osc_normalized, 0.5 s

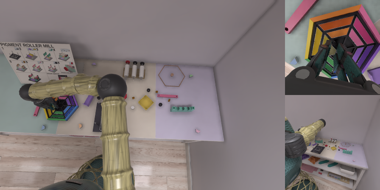R 537 366 54, 0 1 -100, 62 -79 -1, 18. Base. Camera 364 -211 1000, 36 2 -93, 18 -98 5

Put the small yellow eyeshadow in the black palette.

[0.002, -0.008, -0.002, 0.000, 0.000, 0.000, 0.85, 0.000, 0.000, 0.000]
